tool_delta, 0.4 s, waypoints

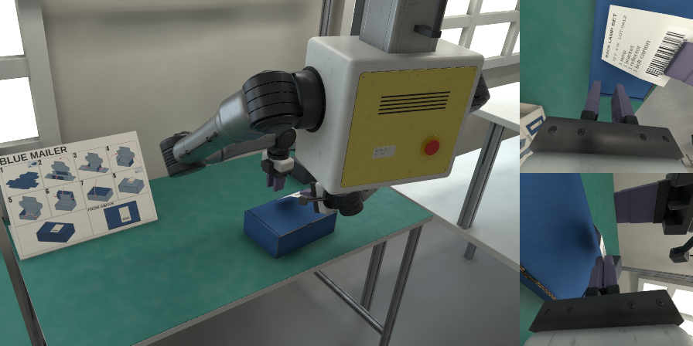R 199 772 1263, -58 38 73, -23 -93 29, 0. L 99 758 1285, 0 100 0, 63 0 -78, 21. Base. Camera 1733, 3 49 87, 100 -7 0

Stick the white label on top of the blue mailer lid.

R500469504500500500499 L539510516 B500500500
